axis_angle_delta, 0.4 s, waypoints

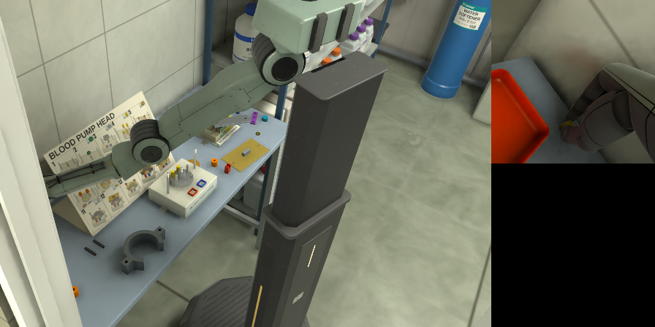R 497 623 28, 15 -10 -98, 81 58 7, 1, tips 20 41 149, 21 69 151, 8 52 89, -14 49 80. Base. Camera -624 804 1257, 51 -53 -68, -66 -75 10

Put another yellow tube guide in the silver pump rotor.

position: 0.0 0.0 0.4; gripper: 0.0; thumb: 0.1 1.5 -0.5; index: 0.2 -1.5 -0.6; middle: 0.0 0.0 -0.6; ring: 0.0 0.0 -0.6
base: 0.0 0.0 0.0
